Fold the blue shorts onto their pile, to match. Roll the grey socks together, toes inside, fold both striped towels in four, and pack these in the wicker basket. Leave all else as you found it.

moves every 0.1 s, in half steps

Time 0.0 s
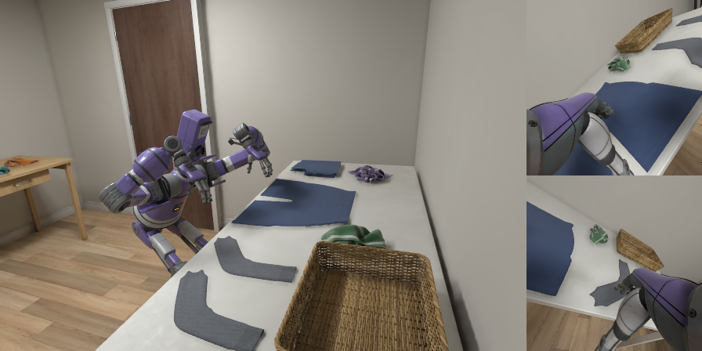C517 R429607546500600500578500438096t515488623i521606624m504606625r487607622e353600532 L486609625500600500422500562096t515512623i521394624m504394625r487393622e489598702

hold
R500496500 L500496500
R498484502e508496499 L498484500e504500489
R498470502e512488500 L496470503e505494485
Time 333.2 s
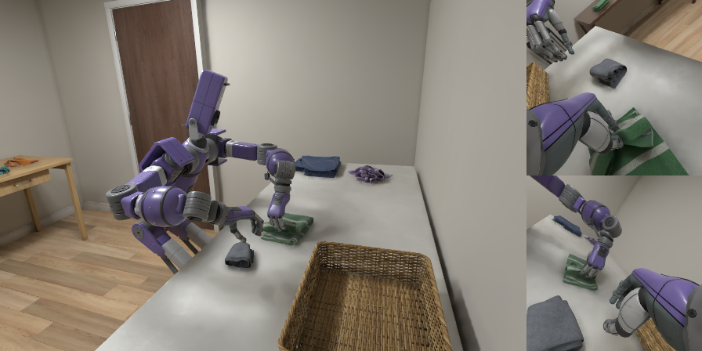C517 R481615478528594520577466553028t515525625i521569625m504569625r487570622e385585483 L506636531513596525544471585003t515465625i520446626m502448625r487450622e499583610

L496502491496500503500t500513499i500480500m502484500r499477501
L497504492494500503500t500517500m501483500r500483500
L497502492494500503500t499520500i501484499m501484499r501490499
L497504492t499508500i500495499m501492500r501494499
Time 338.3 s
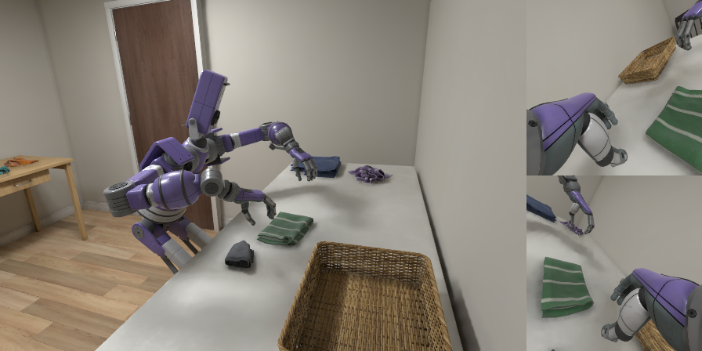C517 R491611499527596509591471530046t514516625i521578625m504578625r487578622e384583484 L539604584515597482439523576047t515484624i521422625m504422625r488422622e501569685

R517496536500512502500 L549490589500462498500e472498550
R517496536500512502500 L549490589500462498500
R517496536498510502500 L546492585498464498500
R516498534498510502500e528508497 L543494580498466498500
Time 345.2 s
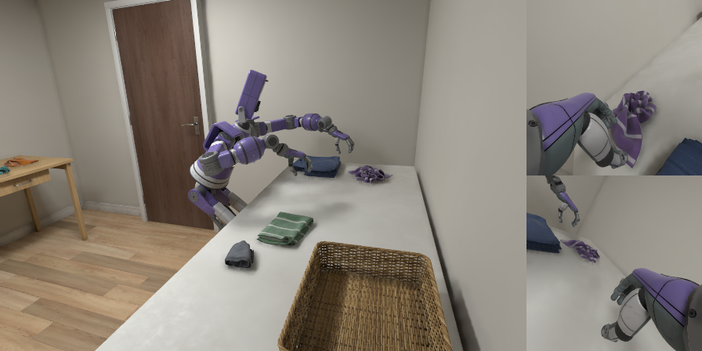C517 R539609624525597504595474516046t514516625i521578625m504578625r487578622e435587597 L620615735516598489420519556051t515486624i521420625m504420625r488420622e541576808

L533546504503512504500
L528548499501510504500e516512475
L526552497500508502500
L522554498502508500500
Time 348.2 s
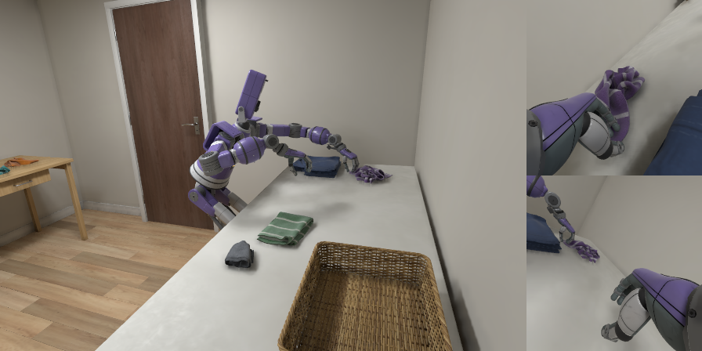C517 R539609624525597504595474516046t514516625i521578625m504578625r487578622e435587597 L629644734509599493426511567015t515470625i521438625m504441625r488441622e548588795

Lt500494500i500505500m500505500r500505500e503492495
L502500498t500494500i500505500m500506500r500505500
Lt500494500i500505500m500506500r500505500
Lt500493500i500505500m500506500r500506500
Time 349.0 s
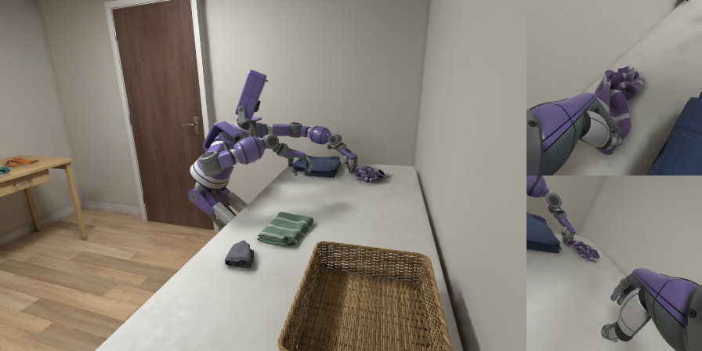C517 R539609624525597504595474516046t514516625i521578625m504578625r487578622e435587597 L629644733508599493426511567000t515459625i521449626m503450627r488453622e548587795

Lt500493497i499505498m501505498
L500500502t502478490i498513495m501509496
L502490500t504465481i497520491m502513493
L504476499500500498500t506461476i497524487m502513492
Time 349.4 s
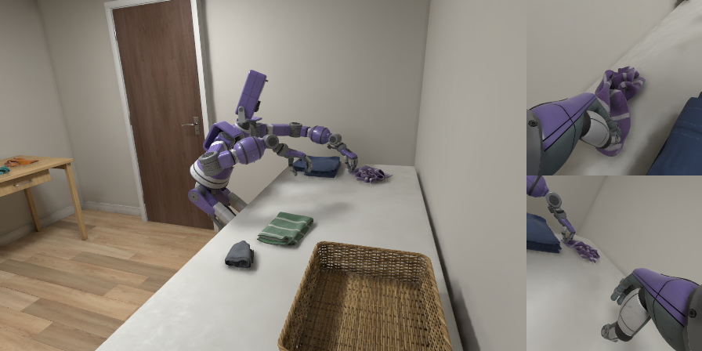C517 R539609624525597504595474516046t514516625i521578625m504578625r487578622e435587597 L629643733508599493426510567000t514455624i521449626m503454625r488453622e548586795

L503456495497500494500t507463478
L503446495495500495500
L503444493495500495500
L503444491495500497500t502504501i499499500m501498500r500498500
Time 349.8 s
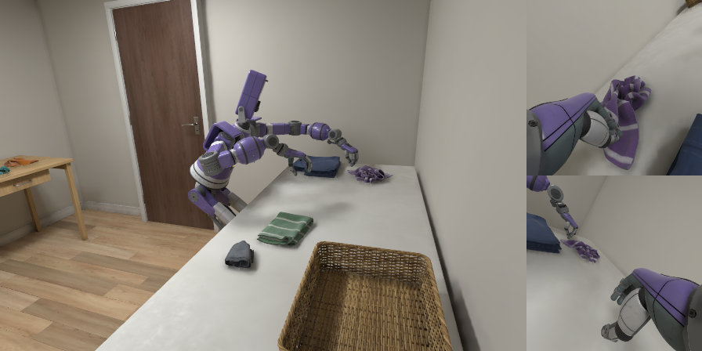C517 R539609624525597504595474516046t514516625i521578625m504578625r487578622e435587597 L630633732511599490427515566000t513452623i522451625m503454625r488453622e548583796

L502444487495500497500m501496500r500496500
L501446486495500495500t501504501
L499452486t503481492i498514494m500504497
L500458488497500496500t504474488i498518492m500507496e500478500
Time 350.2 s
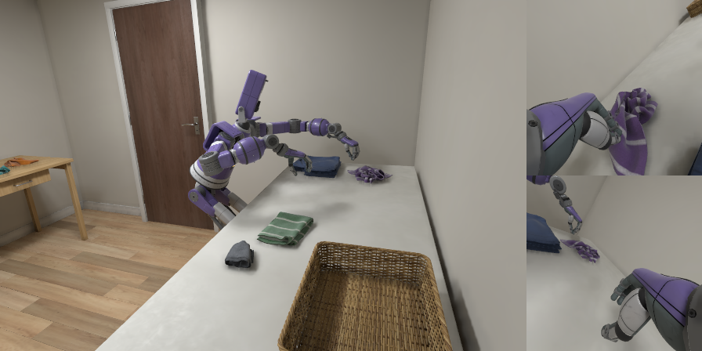C517 R539609624525597504595474516046t514516625i521578625m504578625r487578622e435587597 L631622730514598487427519566000t514455623i521448626m504451625r488449622e548580797

L500470490t502481492i499513495m500504498
L501480492498500498500t502495497i500507497m500501499
L499490496t501503500i500503499m500499500
Lt500504500i499502499m500499500
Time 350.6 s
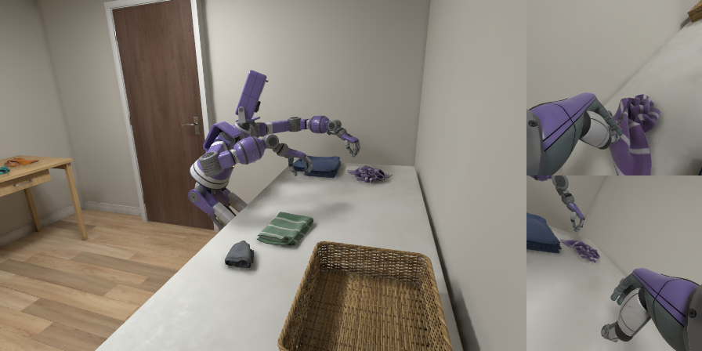C517 R539609624525597504595474516046t514516625i521578625m504578625r487578622e435588597 L631618728515598486427521566000t514454623i523448626m503451625r488449622e548577796

Lt500500499
hold
L500502500t500501500i500501500m500498501r500499500
L500508502502498502500t500511502i501492502m499489502r499490501
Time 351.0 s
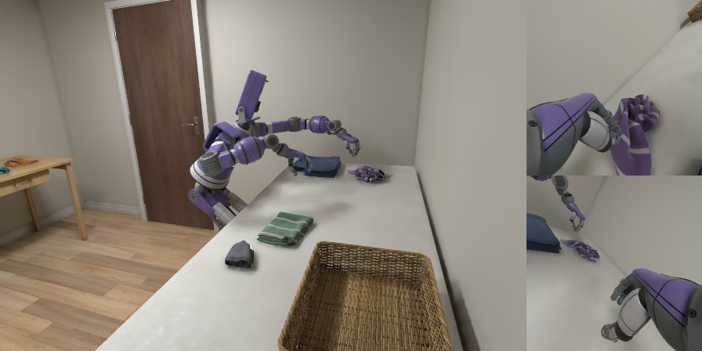C517 R539609624525597504595474516046t514516625i521578625m504578625r487578622e435588597 L631618728515598486427521566000t514455622i522447626m503450625r488449622e548577796

L501512506502496502500t500526503i501478502m498479503r499476501
L499518508503494504500t500532501i500470500m500468501r500472500
L500524510503492506500t500525500i499479499m501477499r501481499
L500528510505492505500i499488498r501490499
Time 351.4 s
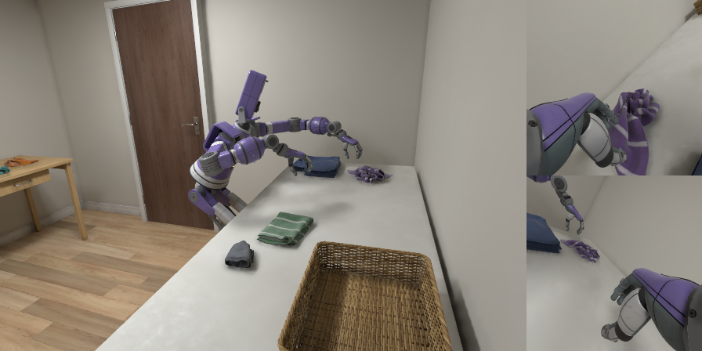C517 R539609624525597504595474516046t514516625i521578625m504578625r487578622e435588597 L630622730513599489424517562052t514487624i522420627m503419626r487422622e548578796

L501526508505492505500i499496499r500495499
L501526508505492505500t501501500
L501526508503492504500i499500499
L501528506503492504500t501499500
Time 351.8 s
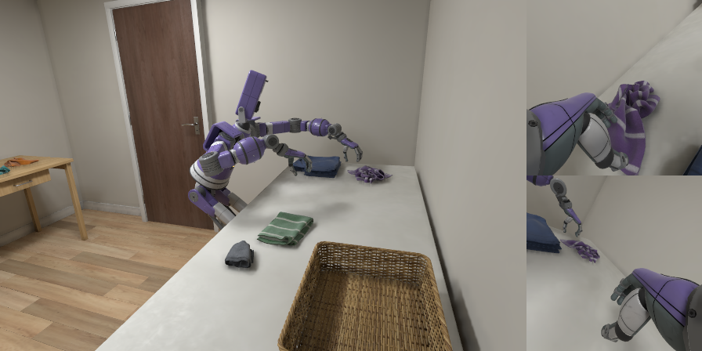C517 R539609624525597504595474516046t514516625i521578625m504578625r487578622e435588597 L631627732510599492420513559056t515489624i521418626m503418626r487418621e548579796

L503528506503494504500
L503528504503494504500m501500500
L503528504503494504500
L503528504503494504500
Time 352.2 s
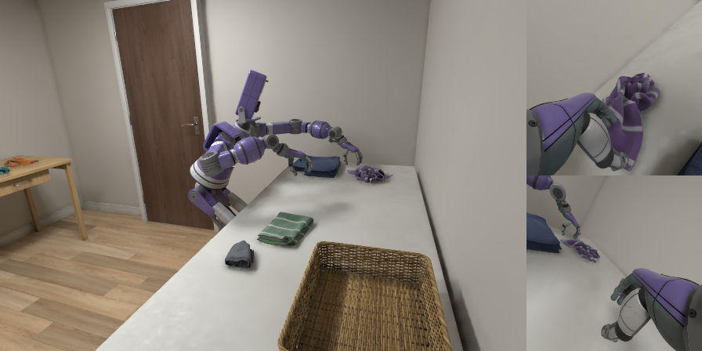C517 R539609624525597504595474516046t514516625i521578625m504578625r487578622e435588597 L631633732508600495417509555056t515489624i521418625m504418626r487418621e549581794

L501528504503496504500
L500528502503496504500
L502526500502496502500
L502528500502498502500e504504489
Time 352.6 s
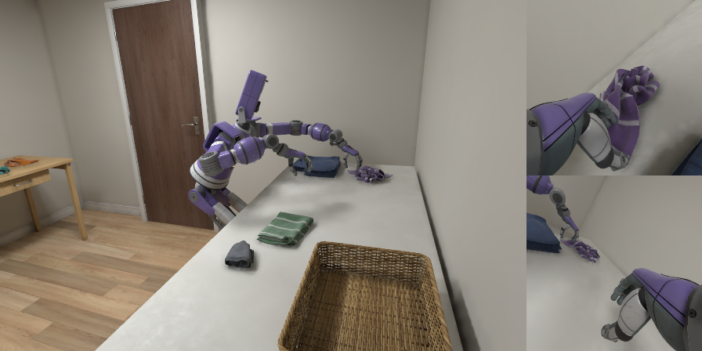C517 R539609624525597504595474516046t514516625i521578625m504578625r487578622e435588597 L631639733506600497415507553056t515489624i521418625m504418626r487418621e549583793

L500528500
L500524500500500502500
L500522500
L500516500
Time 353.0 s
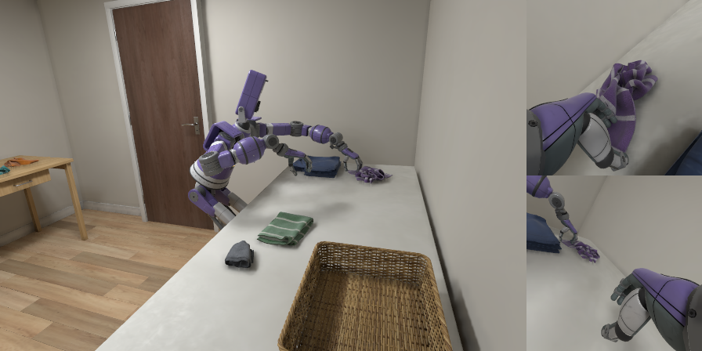C517 R539609624525597504595474516046t514516625i521578625m504578625r487578622e435587597 L631644733505600497415506553056t515489624i521418625m504418626r487418621e550584791

L500512500
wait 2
Lt500498500i500501500m500502499r500501500
Lt500495500i500505500m500505499r500505500
L502504500m500505500
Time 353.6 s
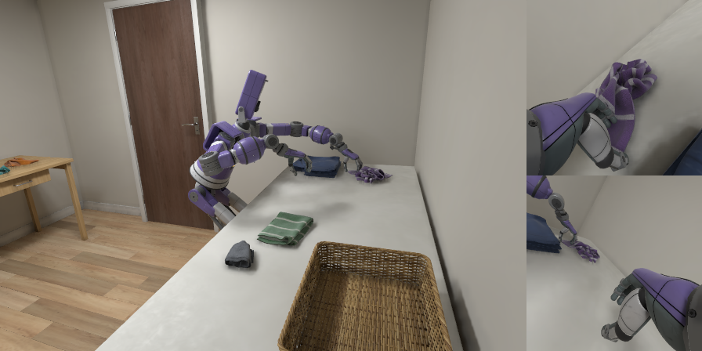C517 R539609624525597504595474516046t514516625i521578625m504578625r487578622e435587597 L631644733505600497415506553054t515489624i521419625m504420625r487419621e550585791

L504504499t500495500i500505500m500505500r500505500
Lt500495500i500505500m500504500r500505500
L502504498i500505500m500505500r500505500
L502504498t500495500i500505500m500505500r500505500
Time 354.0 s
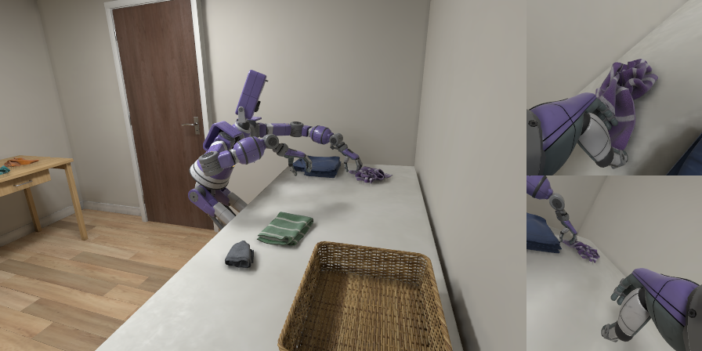C517 R539609624525597504595474516046t514516625i521578625m504578625r487578622e435587597 L632644733505600497415506553045t515485624i521425625m504425625r487425622e550585790

Lt500495500i500505500m500504500r500505500
L502504498i500505500m500505500r500505500
L504504497t500495500i500505500m500505500r500505500
Lt500495500i500505500r500505500
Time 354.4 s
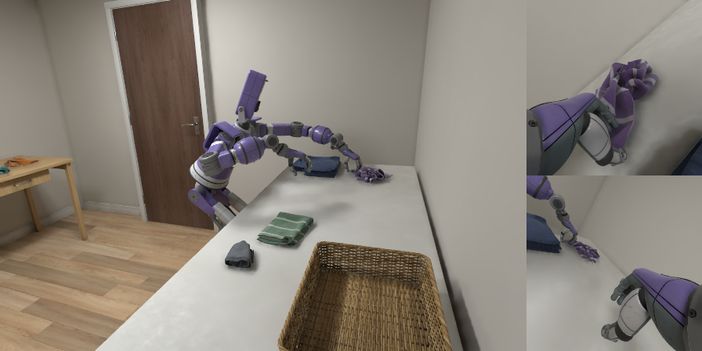C517 R539609624525597504595474516046t514516625i521578625m504578625r487578622e435587597 L632644732505600497415506553036t515482624i521431625m504431625r487431621e550585790

Lt500495500i500505500m500505500r500505500
L502504500t500495500i500505500m500505500r500505500
Lt500495500i500505500r500505500
L502504500t500495500i500506500m500505500r500505500
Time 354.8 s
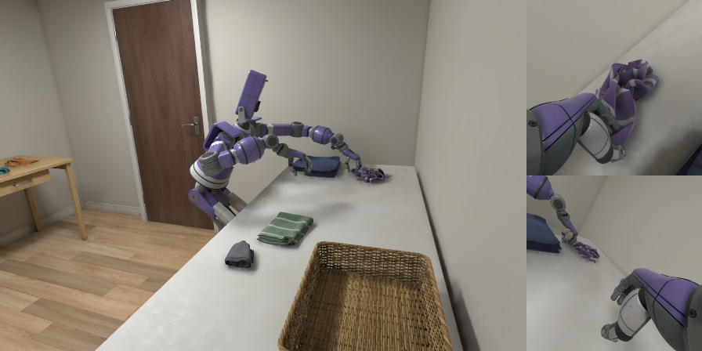C517 R539609624525597504595474516046t514516625i521578625m504578625r487578622e435587597 L633644732505600497415506553026t515477624i521436626m504436625r487437622e550585789

L502504500t500494500i500506500m500505500r500505500
L502504498t500494500i500506500r500505500
Lt500494500i500507500m500505500r500505500
L500504500t500494500i500507499m500505500r500505500
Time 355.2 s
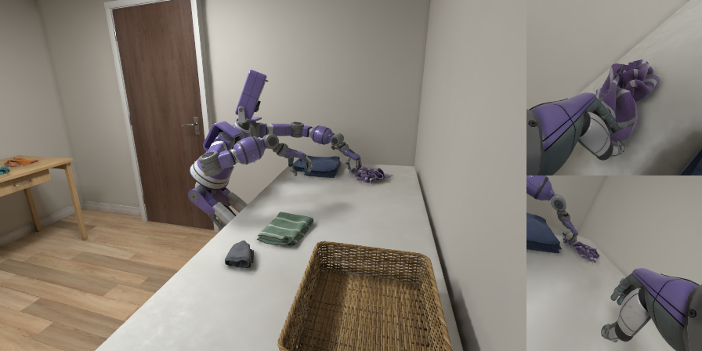C517 R539609624525597504595474516046t514516625i521578625m504578625r487578622e435587597 L633644732505600497415506553014t515471625i521442626m504441625r487443622e550585789

Lt500494500i500507499r500505500
Lt500494500i500507499m500505500r500505500
Lt500494500i500506499m500505500r500505500
Lt500493499i500507498r500505500
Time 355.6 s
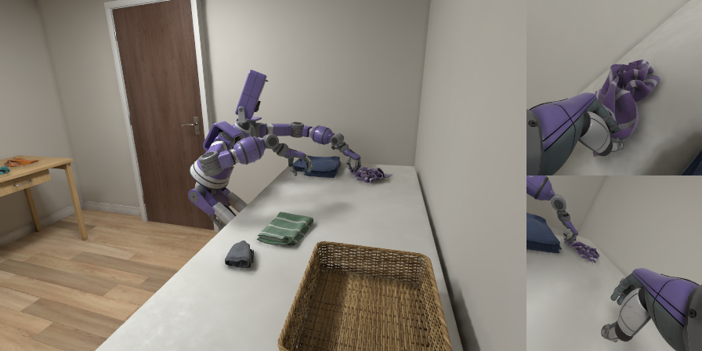C517 R539609624525597504595474516046t514516625i521578625m504578625r487578622e435587597 L633644732505600497415506553005t515467625i521447626m504446626r487449622e550585788

Lt500493499m500506499
Lt500496499i499502499m500506499
Lm500504500
Lt501482494i498509497m500504497
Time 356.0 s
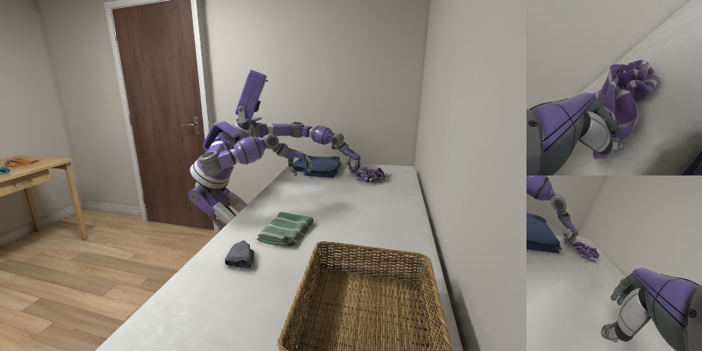C517 R539609624525597504595474516046t514516625i521578625m504578625r487578622e435587597 L633644732505600497415506553004t515467626i521448626m504449626r487452622e550585788

Lt503467487i498518493m501508495
Lt506455476i498525487m501512492
hold
hold
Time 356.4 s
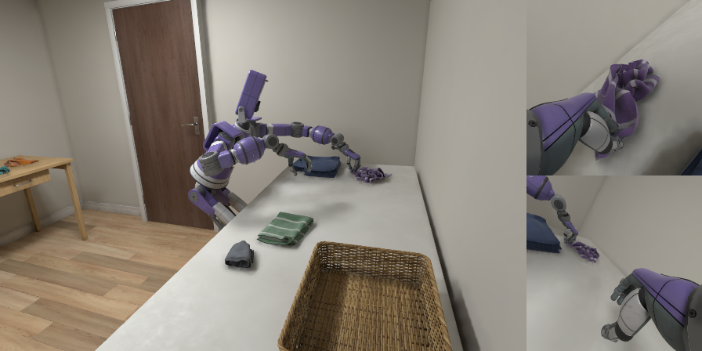C517 R539609624525597504595474516046t514516625i521578625m504578625r487578622e435587597 L633644732505600497415506553001t515465625i521449626m505448626r487452622e550585788

L500502500i498524487
L502486498500502498500
L501464496497502496500
L503434493494504491500
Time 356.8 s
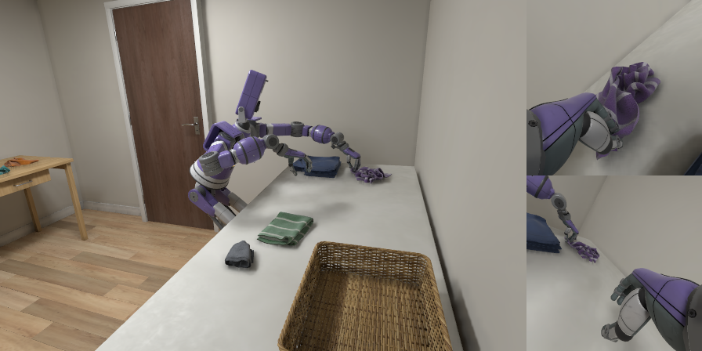C517 R539609624525597504595474516046t514516625i521578625m504578625r487578622e435587597 L633641731506600496416507554001t515464625i521449626m506447626r487452622e550584789

L502414489492506487500e494466521
L501404484490506488500
L499404482490504488500
L498406478492504487500
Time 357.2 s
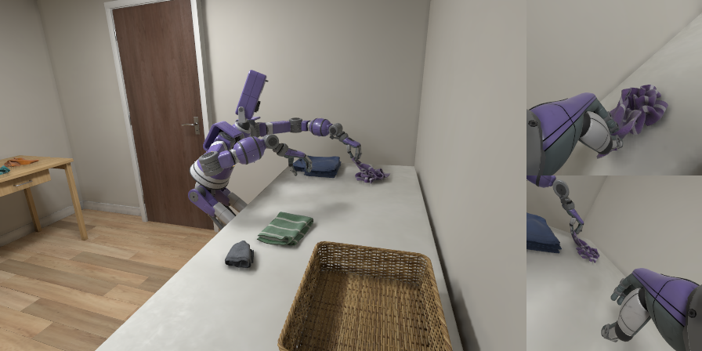C517 R539609624525597504595474516046t514516625i521578625m504578625r487578622e435588597 L634623728515598489419518556001t515464625i521449626m506447626r487452622e549578793

L498406476492504487500
L495408472492506487500e496468503
L493406471490506488500
L490410469490504488500
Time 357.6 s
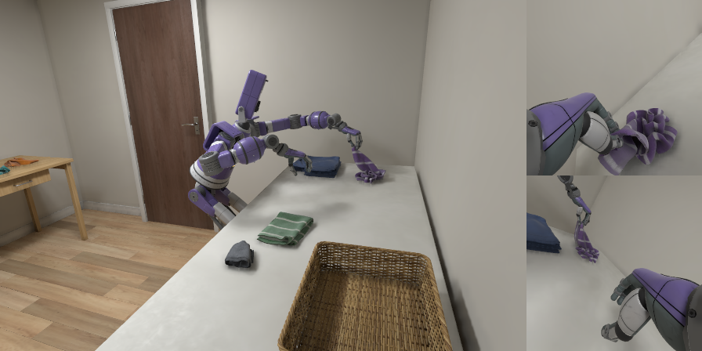C517 R539609624525597504595474516046t514516625i521578625m504578625r487578622e435587597 L633603722523596483423529557001t515464625i521448626m506447626r487452622e548572794

L490410469490504490500
L488410468492504489500
L486408468492506487500e499470492
L482412467490506488500e499468492
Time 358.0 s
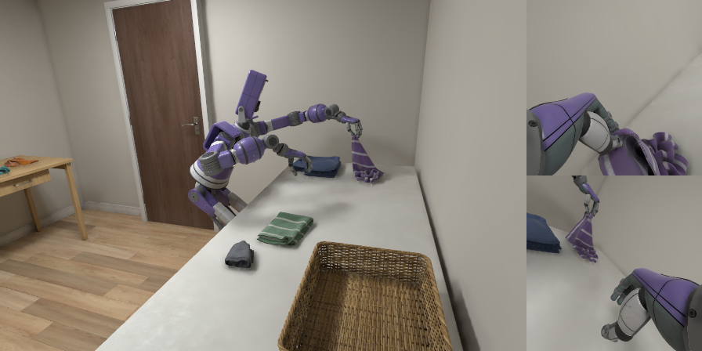C517 R539609624525597504595474516046t514516625i521578625m504578625r487578622e435587597 L631584716530592476428539557001t515464625i521448626m506447626r487452622e548566793

L480410467490506490500e495466493
L476414468490504490500
L474414468492504489500
L472416467492506489500
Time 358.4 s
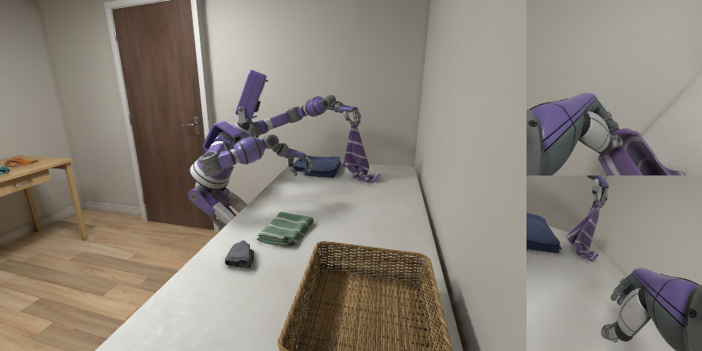C517 R539609624525597504595474516046t514516625i521578625m504578625r487578622e435588597 L627566709536588469433548557001t515463625i521448626m506447626r487452622e547560791

L471414465490506490500
L469416465490506490500
L467418465490504490500e494468487
L465416462490506490500e493464483
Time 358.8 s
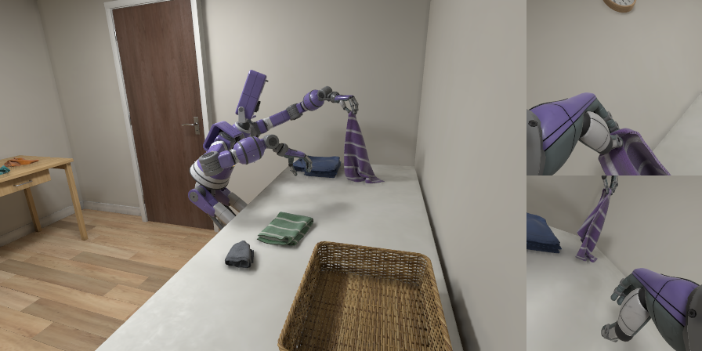C517 R539609624525597504595474516046t514516625i521578625m504578625r487578622e435587597 L621548701541582461439557556001t516463625i521448626m506446626r487452622e546554788

L463418462490506490500
L461422462490506488500
L459422465488504488500
L455424463488504488500
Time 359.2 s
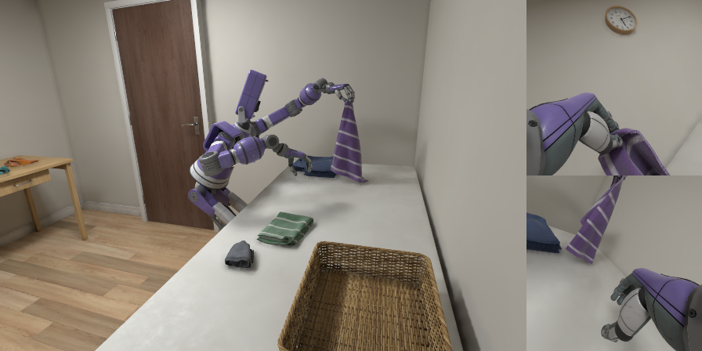C517 R539609624525597504595474516046t514516625i521578625m504578625r487578622e435587597 L613532693546576454446565553001t516463625i521448626m506446626r487452622e545549784

L451422464488504488500e496482480
L449430465488506488500
L447432465488506488500e500488478
L447436467490504490500e501488473
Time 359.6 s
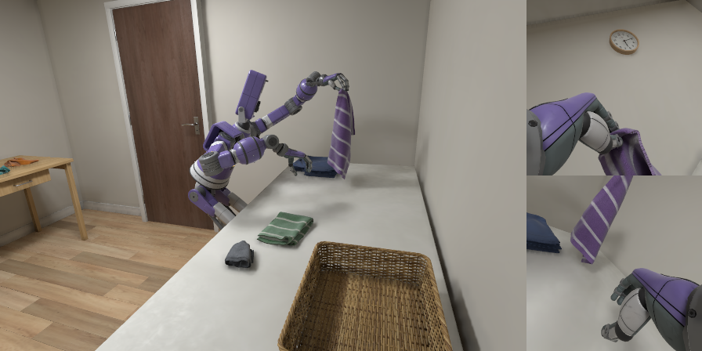C517 R539609624525597504595474516046t514516625i521578625m504578625r487578622e435588597 L602516685550567446454574549001t516463624i521447626m506446626r487452622e545545780

L454448472490502492500
L464462478493502493500
L475474486495502495500
L486484492
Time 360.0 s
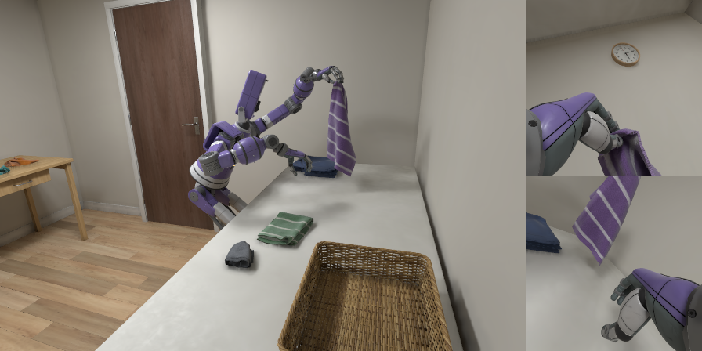C517 R539609624525597504595474516046t514516625i521578625m504578625r487578622e435587597 L595507680553562442458578546001t516462624i521447626m506446627r487452622e544543777

hold
hold
hold
hold
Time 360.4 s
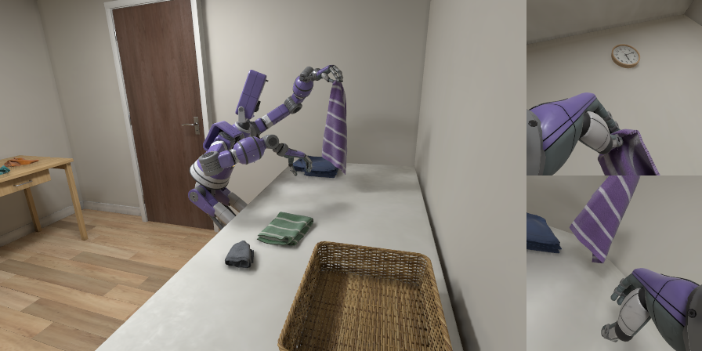C517 R539609624525597504595474516046t514516625i521578625m504578625r487578622e435587597 L594507680553562442459579546001t516462624i521447626m506446627r487452622e544542777

hold
L500500502
hold
L500500502
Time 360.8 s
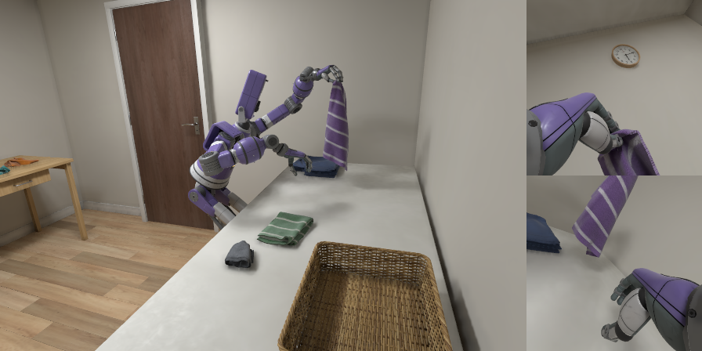C517 R539609624525597504595474516046t514516625i521578625m504578625r487578622e435587597 L594507680553562442459579546001t516462624i521447626m506446627r487452622e544543777

hold
hold
hold
hold
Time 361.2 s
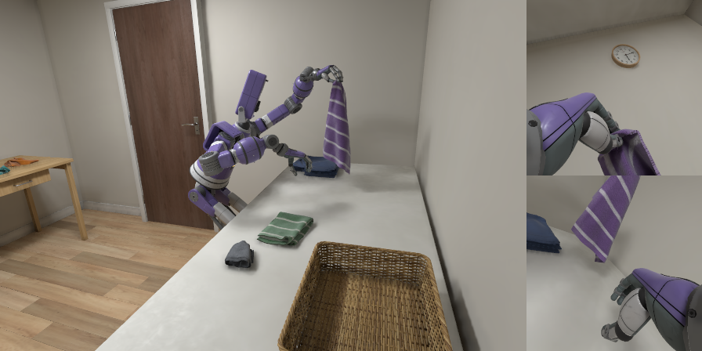C517 R539609624525597504595474516046t514516625i521578625m504578625r487578622e435587597 L594507680553562442459579546001t516462624i521447626m506446627r487452622e544543777

hold
hold
L500500500
hold
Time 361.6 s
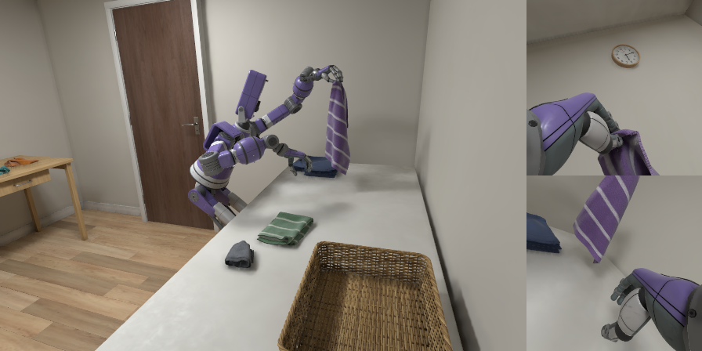C517 R539609624525597504595474516046t514516625i521578625m504578625r487578622e435587597 L594507680553562442459579546001t516462624i521447626m506446627r487452622e544543777

hold
hold
hold
hold
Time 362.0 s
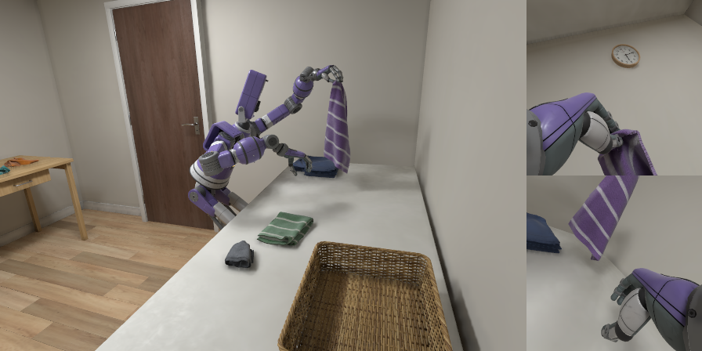C517 R539609624525597504595474516046t514516625i521578625m504578625r487578622e435587597 L594507680553562442459579546001t516462624i521447626m506446627r487452622e544543777

hold
B500497500
B500492501
B500485501
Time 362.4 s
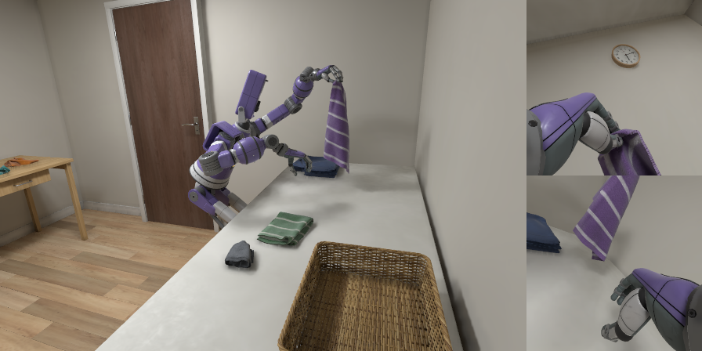C517 R539609624525597504595474516046t514516625i521578625m504578625r487578622e435587596 L594507680553562442458579546001t516462624i521447626m506446627r487452622e544543776

B500479501
B500473502
B500469502
B500466503
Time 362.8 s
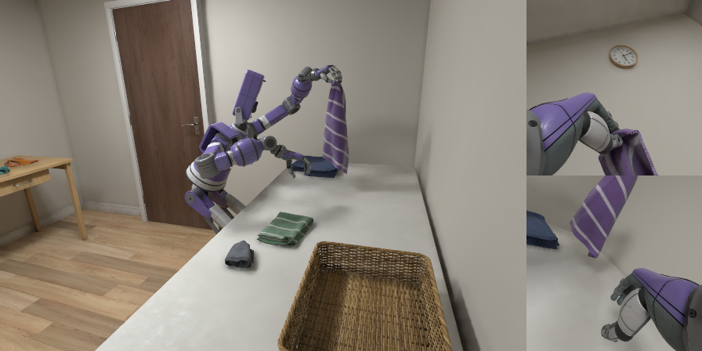C517 R536609614525597504595474516046t514516625i521578625m504578625r487578622e432587586 L591507671553562442458579546001t516462624i521447626m506446627r487452622e540543767

B500465502
B500463503
B500462502
B500463503
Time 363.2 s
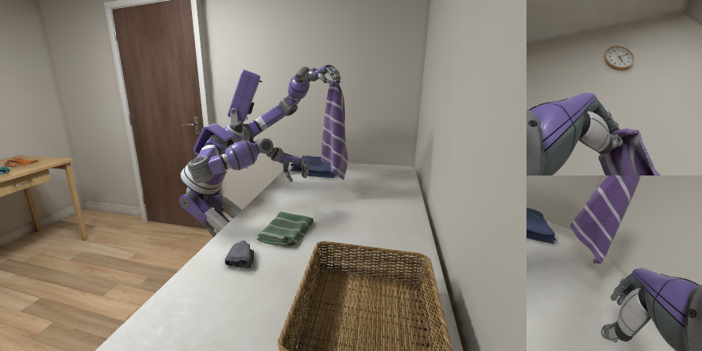C517 R531609601525597505595474517046t514516625i521578625m504578625r487578622e427587572 L585507657554562442458579545001t516462624i521447626m506446627r487452622e534543753

B500465502
B500467502
B500471502
B500476502
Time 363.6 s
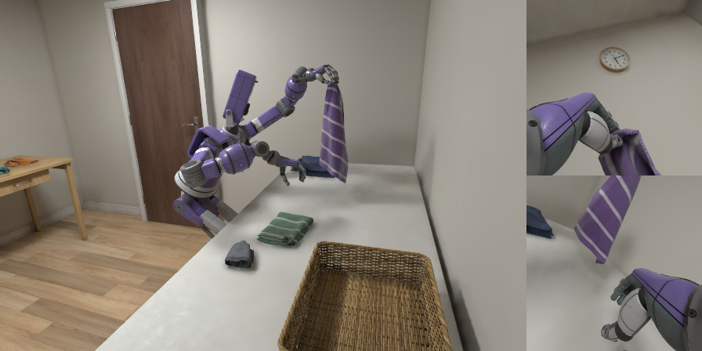C517 R527609588525597505595474518046t514516625i521578625m504578625r487578622e423587559 L581507645554562443458579545001t516462624i521447626m506446627r487452622e529543741

B500481502
B500487501
B500493500
hold
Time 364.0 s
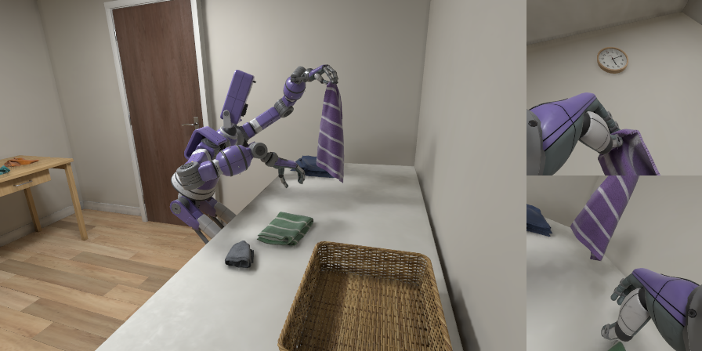C517 R525609583525597505595474518046t514516625i521578625m504578625r487578622e422587553 L579507640554562443458579545001t516462624i521447626m506446627r487452622e527543736

hold
hold
hold
L500500498
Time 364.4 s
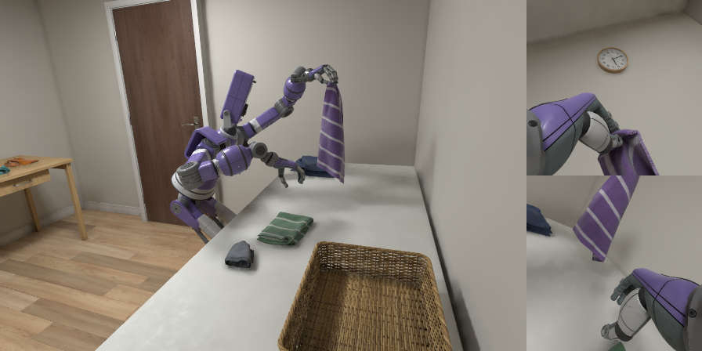C517 R525609583525597505595474518046t514516625i521578625m504578625r487578622e422587554 L579507640554562443458579545001t516462624i521447626m506446627r487452622e527543736

hold
hold
hold
hold
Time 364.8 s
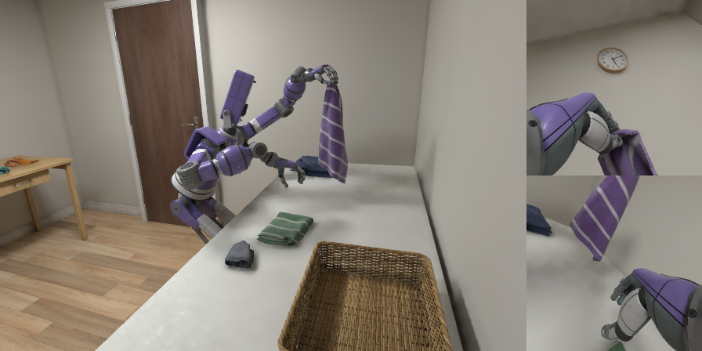C517 R525609583525597505595474518046t514516625i521578625m504578625r487578622e421587553 L579507640554562443458579545001t516462624i521447626m506446627r487452622e527543736

hold
hold
hold
hold
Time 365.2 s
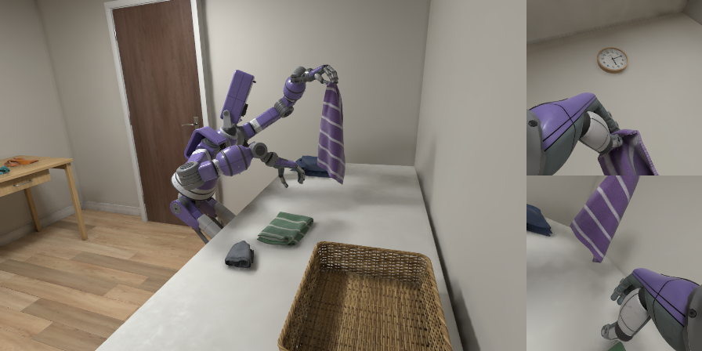C517 R525609583525597505595474518046t514516625i521578625m504578625r487578622e421587553 L579507640554562443458579545001t516462624i521447626m506446627r487452622e527543736

hold
hold
hold
hold
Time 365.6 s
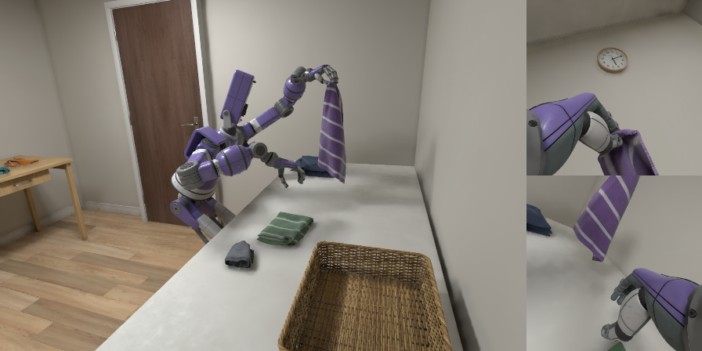C517 R525609583525597505595474518046t514516625i521578625m504578625r487578622e421587553 L579507640554562443458579545001t516462624i521447626m506446627r487452622e527543736

hold
hold
hold
hold
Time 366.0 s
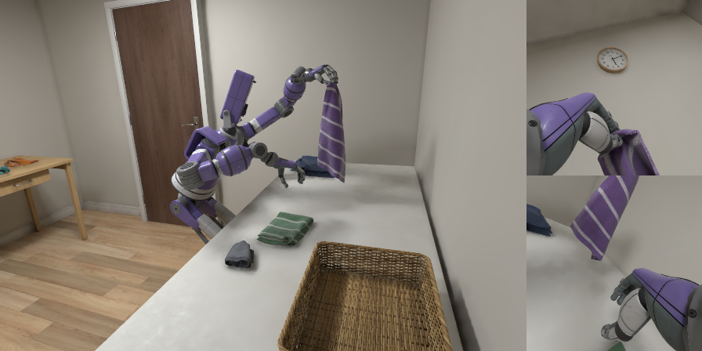C517 R525609583525597505595474518046t514516625i521578625m504578625r487578622e421587553 L579507640554562443458579545001t516462624i521447626m506446627r487452622e527543736

hold
hold
hold
hold
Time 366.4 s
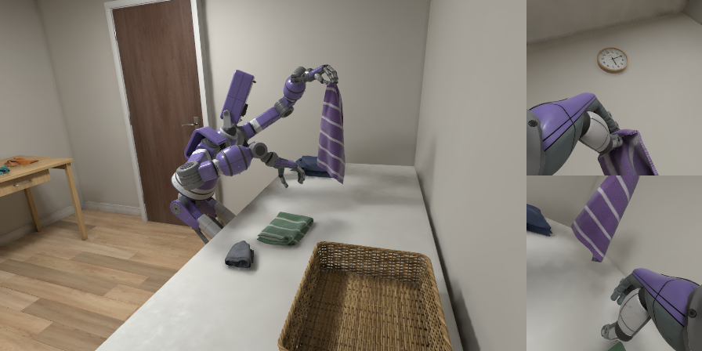C517 R525609583525597505595474518046t514516625i521578625m504578625r487578622e421587553 L579507640554562443458579545001t516462624i521447626m506446627r487452622e527543736

hold
hold
hold
hold
